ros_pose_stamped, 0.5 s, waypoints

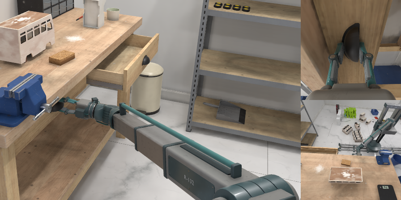R 812 -633 769, 100 -1 0, 0 0 -100, 32. Base. Camera 146 663 1551, 19 -87 -46, -97 -25 7
pose: {position: {x: 0.8115, y: -0.6329, z: 0.7693}, orientation: {x: -0.497, y: 0.503, z: -0.503, w: 0.497}}
gripper: {position: 0.0322}
base: {forward: 0.0000, left: 0.0000, turn_left: 0.000}

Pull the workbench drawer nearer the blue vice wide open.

pose: {position: {x: 0.7596, y: -0.6326, z: 0.7683}, orientation: {x: -0.497, y: 0.504, z: -0.503, w: 0.497}}
gripper: {position: 0.0000}
base: {forward: 0.0000, left: -0.0001, turn_left: 0.001}
